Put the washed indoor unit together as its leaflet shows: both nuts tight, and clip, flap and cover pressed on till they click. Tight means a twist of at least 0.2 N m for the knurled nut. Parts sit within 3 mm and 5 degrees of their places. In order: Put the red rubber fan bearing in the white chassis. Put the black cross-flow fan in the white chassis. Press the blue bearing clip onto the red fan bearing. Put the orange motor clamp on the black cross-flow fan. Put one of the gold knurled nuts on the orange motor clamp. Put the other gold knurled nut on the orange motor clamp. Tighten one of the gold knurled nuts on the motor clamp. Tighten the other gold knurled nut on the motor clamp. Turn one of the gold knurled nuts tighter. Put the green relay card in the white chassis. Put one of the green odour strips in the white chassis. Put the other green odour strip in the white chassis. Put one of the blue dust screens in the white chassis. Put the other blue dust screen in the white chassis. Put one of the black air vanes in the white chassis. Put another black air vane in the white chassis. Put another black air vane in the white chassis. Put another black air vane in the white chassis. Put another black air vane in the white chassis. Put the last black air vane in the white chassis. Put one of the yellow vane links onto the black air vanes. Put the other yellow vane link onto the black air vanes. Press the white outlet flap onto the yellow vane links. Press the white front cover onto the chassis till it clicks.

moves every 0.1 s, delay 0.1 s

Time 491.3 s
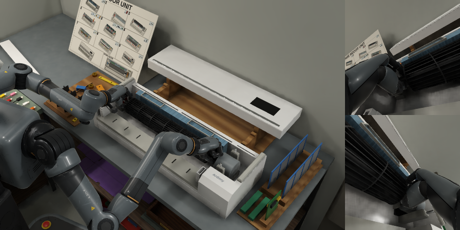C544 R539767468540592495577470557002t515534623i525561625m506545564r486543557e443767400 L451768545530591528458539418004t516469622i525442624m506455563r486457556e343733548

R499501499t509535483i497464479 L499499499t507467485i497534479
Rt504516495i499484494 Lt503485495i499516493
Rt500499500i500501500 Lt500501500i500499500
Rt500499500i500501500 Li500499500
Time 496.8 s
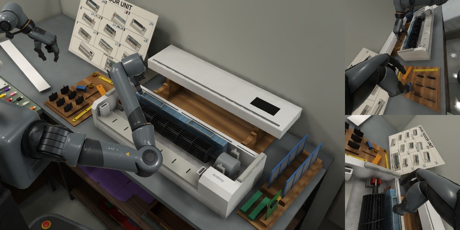C544 R462742547518598510474495596039t517508624i527584625m506544575r487540567e478738440 L372724568500600500400500499018t517478624i526430625m506456575r487460566e265700543

R454502531498484503500
R453502531498484502500
R453502529498485502500
R452502528498485503500
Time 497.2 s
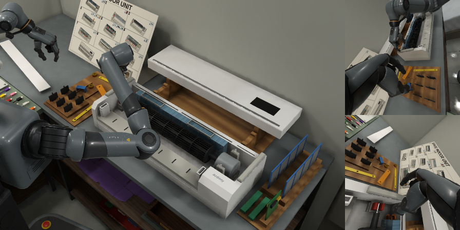C544 R442743561513599509452498588039t517508624i527584625m506544575r487540567e476738459 L372724568500600500400500499018t517478624i526430625m506456575r487460566e266700544

R452503527498485503500
R452503527498485503500
R452502527498485503500
R451502527498485503500
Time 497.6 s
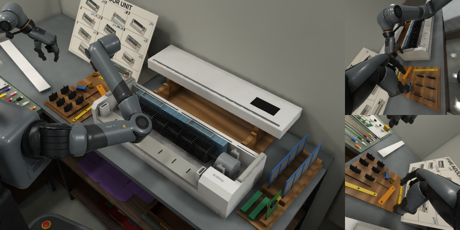C544 R421745573507600507433499575039t517508624i527584625m506544575r487540567e468737478 L372724568500600500400500499018t517478624i526430625m506456575r487460566e266700544

R451503527499485502500
R452504527499485502500
R456513524498484503500
R462525521498484503500
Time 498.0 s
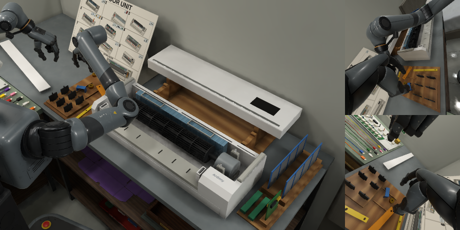C544 R399746585502600504418500557039t517508624i527584625m506544575r487540567e455734494 L372724568500600500400500499018t517478624i526430625m506456575r487460566e266700544

R476538514498486503500
R490549506499489502500
R498547502499493502500
R500538500499495501500
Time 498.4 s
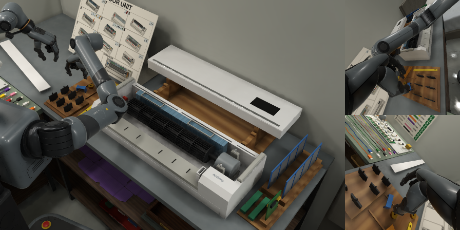C544 R390765590499600501408499540039t517508624i527584625m506544575r487540567e444736501 L371724568500600500400500499018t517478624i526430625m506456575r487460566e266700543

R500524500
R500510500
hold
hold
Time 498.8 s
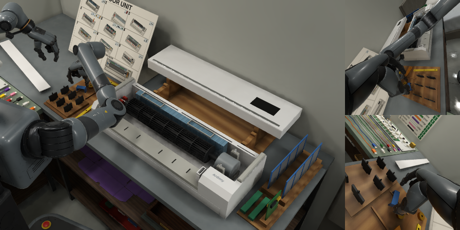C544 R390773590498600500407498537039t517508624i527584625m506544575r487540567e442740501 L372724568500600500400500499018t517478624i526430625m506456575r487460566e266700544

hold
hold
R502504500
R503508499
R503510499
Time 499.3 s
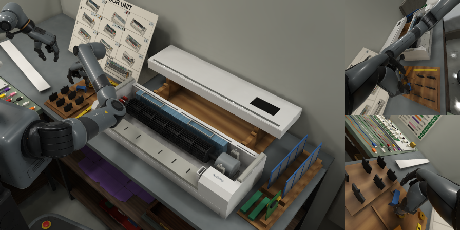C544 R391774590498600500407498537039t517508624i527584625m506544575r487540567e442740500 L372724568500600500400500499018t517478624i526430625m506456575r487460566e266700543

R501510500
R500510500
R500508500
R500506500
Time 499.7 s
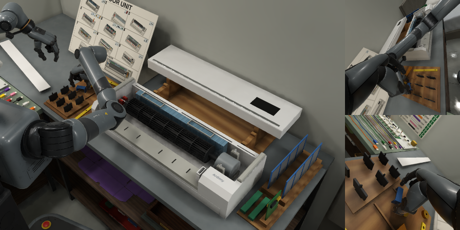C544 R391779590498600500407498537039t517508624i527584625m506544575r487540567e442742500 L372724568500600500400500499018t517478624i526430625m506456575r487460566e266700543

R500504500
hold
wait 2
Rt500501499i499495500
hold
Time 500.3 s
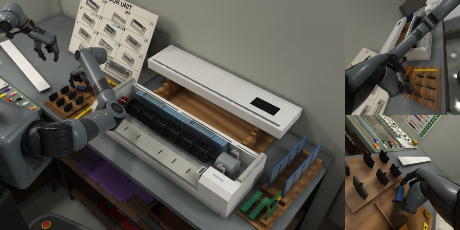C544 R391780590498600500407498537039t517508624i527584625m506544575r487540567e441743499 L372724568500600500400500499018t517478624i526430625m506456575r487460566e266700543

Rt500502500i499495500
Rt500504500i499495500
Ri499495500
Rt500503500i499495500
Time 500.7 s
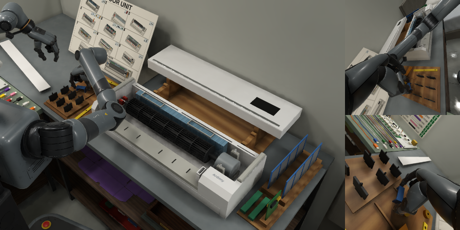C544 R391780590498600500407498537034t517511624i526578625m506544575r487540567e441743499 L372724568500600500400500499018t517478624i526430625m506456575r487460566e266700543

Rt500504500i500495500
Rt500504500i500495500
Rt500504500i500501500
Rt501511499i499489498m500500499r500500499
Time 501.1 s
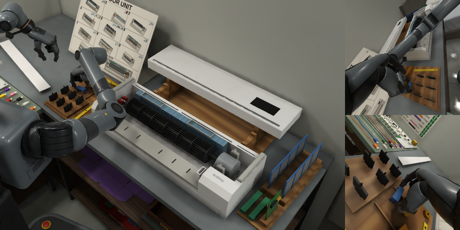C544 R391780590498600500407498537028t517514624i526574625m506544575r487540567e441743499 L372724568500600500400500499018t517478624i526430625m506456575r487460566e266700543

Rt502523496i498477493m500500497r500500497
Rt503531492i497467488
R500493500500501500500t503530492m500500497r500500497
R501481499500504500500t502520493i498480492m500500497r500500497
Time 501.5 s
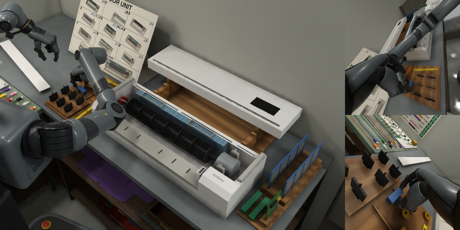C544 R391780590498600500407498537002t518532621i525557621m506544572r487540564e441743499 L371724568500600500400500499018t517478624i526430625m506456575r487460566e266700543

R502468498500509500500t502513496i499488496m500500497r500500497
R504461496500514500500t503514496i499487495m500500497r500500497
R509464492500517500500t504517494i499483492m500500497r500500497
R516475486500518500500t504518493i499481490m500500497
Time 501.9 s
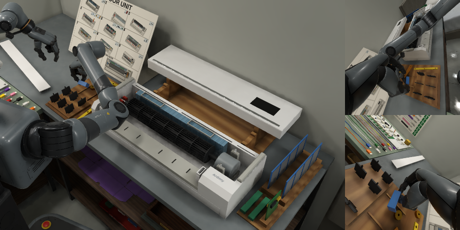C544 R392768589498600501413498549000t517537620i524552621m506544569r487540561e445741498 L372724568500600500400500499018t517478624i526430625m506456575r487460566e266700543

R522484482500518500500t504521491i498478488m500500497r500501498
R524487480500518500500t504522491i498477488m500500497r500501498
R523487480500518500500
R523487480500518500500t505523491i498476487m500501498r500501499
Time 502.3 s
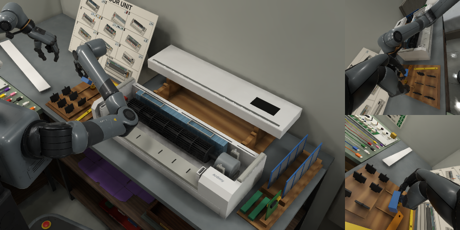C544 R401759582498600502430498571000t516538620i524551622m506544565r487541558e455743490 L372724568500600500400500499018t517478624i526430625m506456575r487460566e266700543

R523487481499517500500t506523490i498475485
R523487481499518500500
R523487480499518500500e516497480
R523487480500518500500
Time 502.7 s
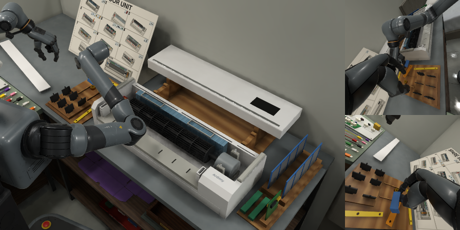C544 R411753573498600502452498588000t515539621i524551623m506545563r487542557e463744480 L372724568500600500400500499018t517478624i526430625m506456575r487460566e266700543

R523487480500518499500
R523487480499518499500
R523487481499518500500
R523487481499518500500
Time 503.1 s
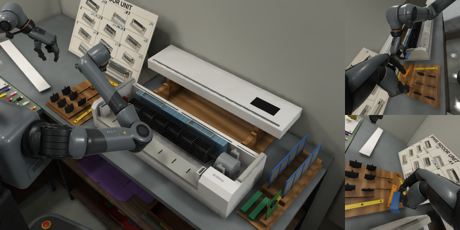C544 R421747564499600502478498597000t515539621i524551623m506545563r487542557e469743471 L372724568500600500400500499018t517478624i526430625m506456575r487460566e266700543

R523487480500517500500
R523487480500517500500
R523487480499518499500t508522490i498474484r500501500
R523487481499518499500
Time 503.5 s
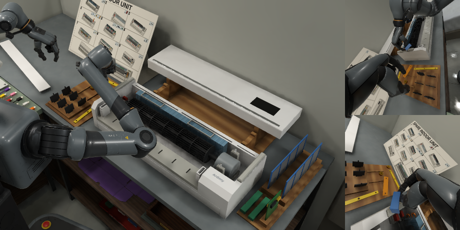C544 R431741555499600503505497600000t515539621i524551623m506545563r487542557e472742464 L372724568500600500400500499018t517478624i526430625m506456575r487460566e266700543

R523487481499518500500
R523487480499518500500
R522489482499518499500e511483485
R520493485500518499500e512476483
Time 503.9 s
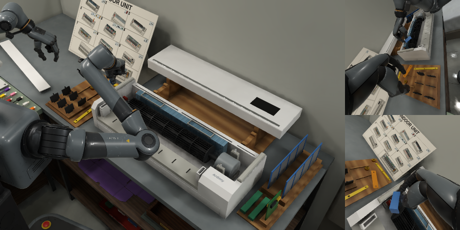C544 R442736546500600502533498595000t516538621i524551623m506545563r486543557e475739459 L372724568500600500400500499018t517478624i526430625m506456575r487460566e266700543

R515502491500518500500e509480486
R509514498499518500500e504489496
R503527508499518500500e499501507
R497538516500518500500
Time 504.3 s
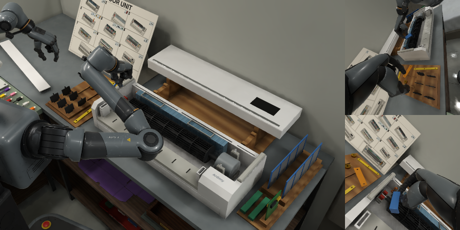C544 R448737542501600502557498582000t516538621i524551623m506545563r486543557e479732453 L372724567500600500400500499018t517478624i526430625m506456575r487460566e266700543

R494541518500515499500
R494536515500512499500
R495525509500507500500
R498513503500503500500t508523491i498474483
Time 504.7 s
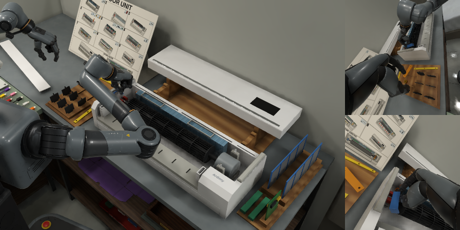C544 R447753549501600501575498566000t516538621i524551623m506545563r486543557e476737460 L372724568500600500400500499018t517478624i526430625m506456575r487460566e266700543

R499505500
hold
hold
hold
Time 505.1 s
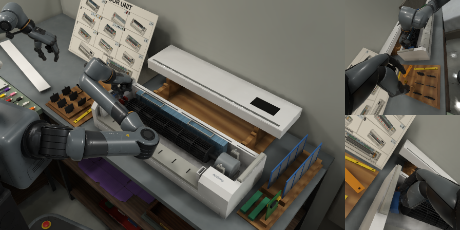C544 R446757550501600501577498564000t516538622i524551623m506545563r486543557e475739461 L372724568500600500400500499018t517478624i526430625m506456575r487460566e266700544

hold
hold
R500487501e503490503
R500473501t509523489i498473482e507475505
R499463500e509463505 L499499500
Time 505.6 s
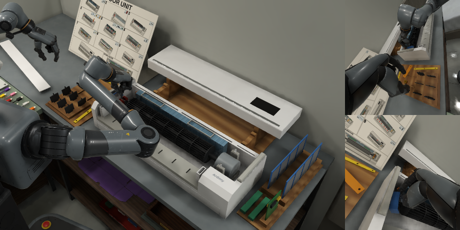C544 R446753550501600501576498564000t516538622i524551623m506545563r486543557e475737461 L372724568500600500400500499018t517478624i526430625m506456575r487460566e266701544

R499460500e507460506
R500458500e505459505
R501459500e504460501
R501462500e503462499
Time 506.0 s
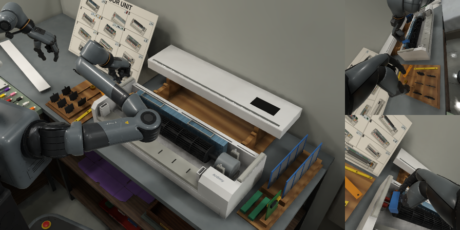C544 R446736550502600501577498564000t517538622i524550623m506545563r486543557e478720464 L371724568500600500400500499018t517478624i526430625m506456575r487460566e265700543

R500468500e501467498
R500481499e500477497
R500492500e500486497
R500498500
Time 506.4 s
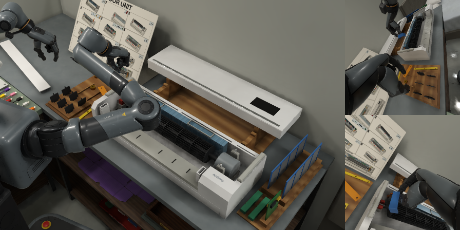C544 R446724550502600501577498564000t517538622i524550623m506545563r486543557e479706463 L371724568500600500400500499018t517478624i526430625m506456575r487460566e265700543

hold
hold
R500500500
Rt509522490 L500500500
R498500505502500501500
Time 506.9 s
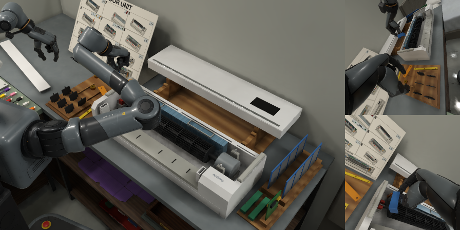C544 R446724550501600501577498564000t517538622i524550623m506545563r486543557e479705463 L371724568500600500400500499018t517478624i526430625m506456575r487460566e265700543

R491500516504498504500
R482500531507497507500
R472499546511496510500
R463499556514495513500
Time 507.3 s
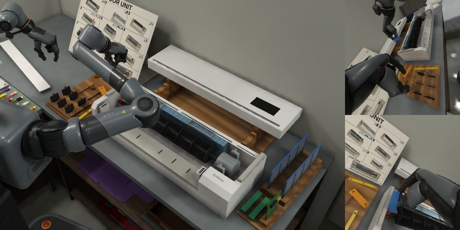C544 R440724560494599509575499566000t517537622i524550623m506545563r486543557e477707468 L372724568500600500400500499018t517478624i526430625m506456575r487460566e266700543

R455498561515494515500
R448498561516493516500
R444498558515493516500
R445498551514494514500
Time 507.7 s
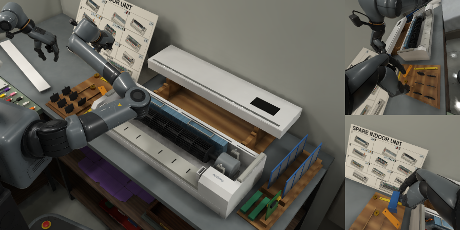C544 R419723587470591527568500573000t517537622i524550623m506545563r486543557e468713484 L372724568500600500400500499018t517478624i526430625m506456575r487460566e266700543

R449498542512495512500
R457499531510495510500
R469500520508496507500
R483500510i498472481
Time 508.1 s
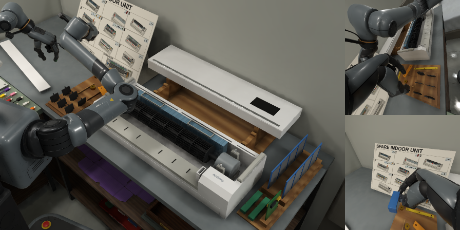C544 R398722604453580537562500579000t517537622i524550623m506545563r486543557e456719497 L371724568500600500400500499018t517478624i526430625m506456575r487460566e266700543

R494500503502500502500
R499499500
hold
hold
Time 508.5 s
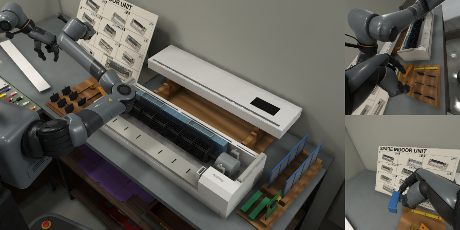C544 R395722606451578539561499579000t517537622i524550623m506545563r486543557e454720499 L372724568500600500400500499018t517478624i526430625m506456575r487460566e266700543

R496511503500495500500 L496494491
R492523507500490500500e499507500 L491488480
R489531510500488500500e497511500 L487482471
R488535511500486500500e495513501 L485480466
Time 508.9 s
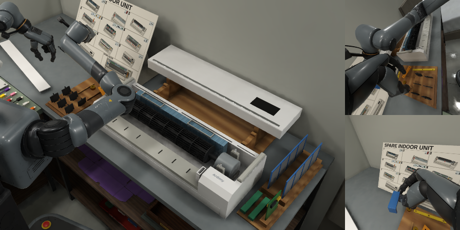C544 R393728608448578534553499584000t517537622i524550623m506545563r486543557e453722499 L369721562500600500400500499018t517478624i526430625m506456575r487460566e263698541

R487537512500485500500e493512502 L486482469
R487537512501485500500 L489485476
R487537512501485501500 L494491486
R487538512500485501500 L498496495
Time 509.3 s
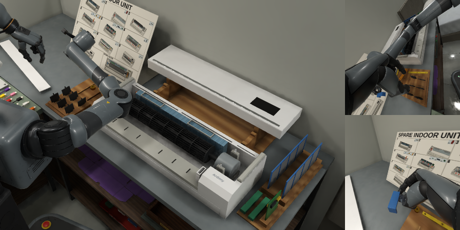C544 R387745613442578522533499594000t517537622i524550623m506545563r486543557e450727500 L363713550500600501400500499018t517478624i526430625m506456575r487460566e257692532

R487538513500485500500
R487537513500486500500
R488537511500487500500
R489536509501488500500
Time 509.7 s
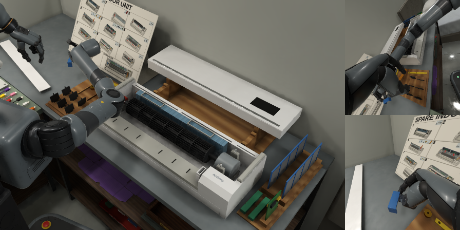C544 R381761618438578508511499599000t517537622i524550623m506545563r486543557e442731504 L363713550500600500400500499018t517478624i526430625m506456575r487460566e256692532

R493530506501492500500 L500500499
R496523504500496500500
R498519502500498500500
R498519501500498500500
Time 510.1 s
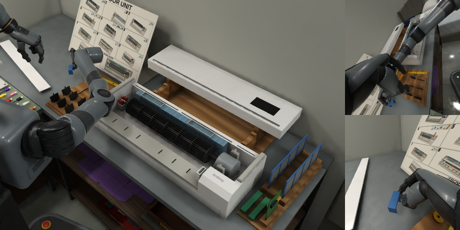C544 R378774620437578501500499600000t517537622i524550623m506545563r486543557e432734508 L363713549500600500400500499018t517478624i526430625m506456575r487460566e256692532

R499519501
R499517501
R500511500
R501505500t508522491i498472480
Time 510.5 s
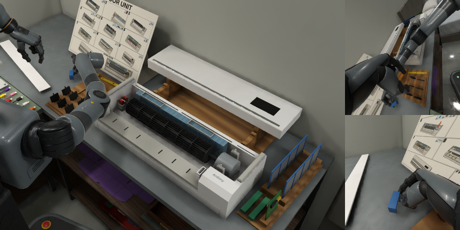C544 R378782621437578500499499600000t517537622i524550623m506545563r486543557e427736508 L363713550500600500400500499018t517478624i526430625m506456575r487460566e256692532

hold
hold
hold
hold
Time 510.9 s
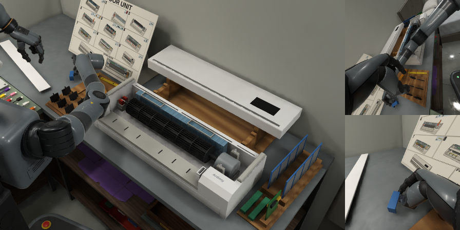C544 R378782621437578500499499600000t517536622i524550622m506545563r486543557e426736508 L363713549500600500400500499018t517478624i526430625m506456575r487460566e256692532

hold
R500502500500500499500
R500505500
R499505500500500499500
R500504499500500499500
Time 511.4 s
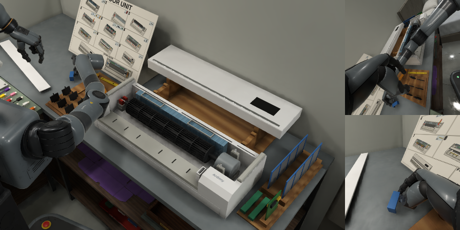C544 R378783621438578500499499600000t517536622i524550622m506545563r486543557e426736508 L363713549500600500400500499018t517478624i526430625m506456575r487460566e256692532

R500502499
R501501500
hold
R500500500
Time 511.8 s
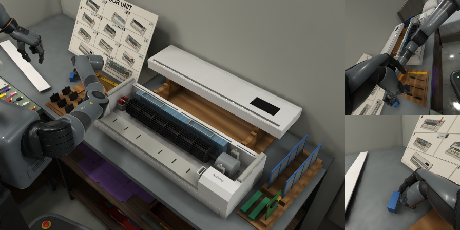C544 R378785621439579500499499600000t517536622i524550622m506545563r486543557e425737508 L363713549500600500400500499018t517478624i526430625m506456575r487460566e256692532

hold
hold
Rt505512496i499485492
Rt500501500i500499500
Rt500499500i500501500
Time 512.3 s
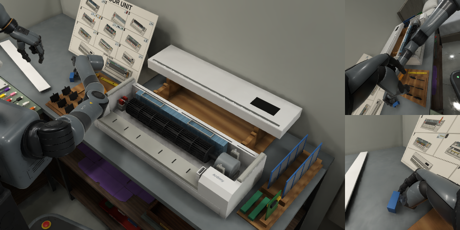C544 R378785621439579500499499600000t517536622i524550622m506545563r486543557e425737508 L363713549500600500400500499018t517478624i526430625m506456575r487460566e256692532

Rt500499500i500501500
Rt500498499i500501499
Rt500498500i500502500
Rt500491501i501512501m500499504r500499504
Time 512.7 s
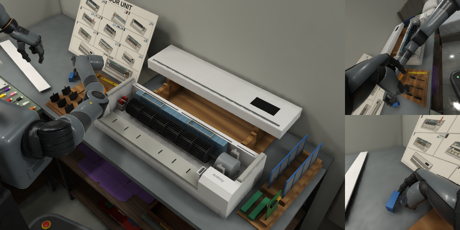C544 R378785621439579500499499600000t517533622i524552623m506545563r486543557e425737508 L363713549500600500400500499018t517478624i526430625m506456575r487460566e256692532

Rt501486501i502518502m500498507r500499505
Rt500489501m500498507r500499505
Ri501509501m500500506r500499505
Rm500501505r500499504
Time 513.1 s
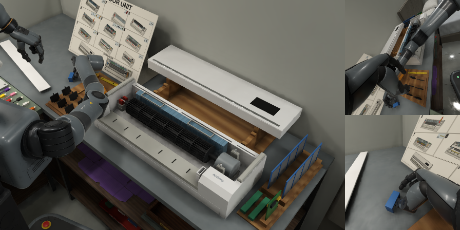C544 R378785621439579500499499600019t517521623i526569625m506543570r487542562e425737508 L363713549500600500400500499018t517478624i526430625m506456575r487460566e256692532

Rr500499504
Ri500501500m500500502
Rm500500501
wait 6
R502500500
R507499501
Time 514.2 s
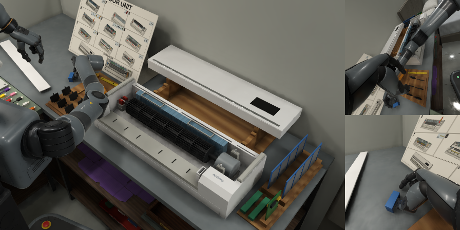C544 R378785621439579500499499600021t517520623i526572625m506544575r487540567e425737508 L363713549500600500400500499018t517478624i526430625m506456575r487460566e256692532

R510496501
R510492501
R508488501
R504483500e510491501
